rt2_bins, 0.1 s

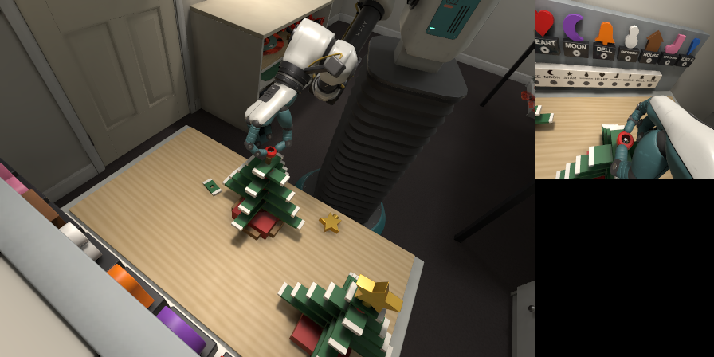R 605 -348 251, 27 25 -93, 68 -73 0, 10, tips 18 29 107, 18 63 108, 7 45 62, -10 43 56, -22 42 50. Base. Camera 989 -284 637, -64 -10 -77, -28 95 11

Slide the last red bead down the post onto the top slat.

0 128 128 123 128 128 128 255 128 128 128 128 128 128 128 128 128 128 128 128 128 128 128 128 128 128
